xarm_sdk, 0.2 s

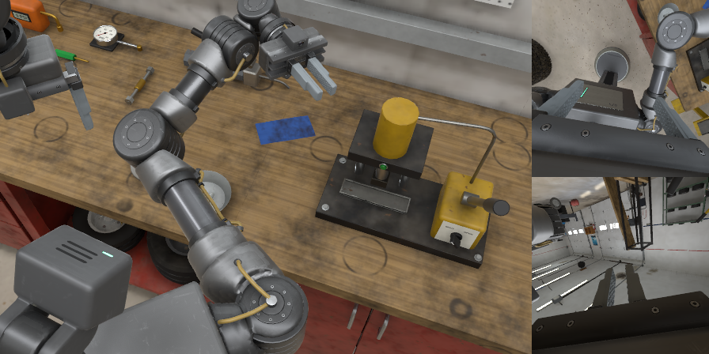R 358 -486 1452, -99 -10 -4, 11 -99 -6, 18. L 312 -54 1601, 0 0 -100, 0 -100 0, 110. Camera -198 -125 2130, 52 -24 -82, -41 -91 1
right.set_servo_cartesian([357.5, -485.7, 1452.4, -118.8, 85.8, 67.2])
right.set_gripper_position(135)
left.set_servo_cartesian([312.1, -53.7, 1601.1, 180.0, 0.0, 0.0])
left.set_gripper_position(850)

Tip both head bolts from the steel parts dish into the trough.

right.set_servo_cartesian([365.3, -475.6, 1432.1, -23.6, 76.3, 161.4])
left.set_servo_cartesian([311.8, -54.3, 1601.3, 180.0, 0.0, 0.0])
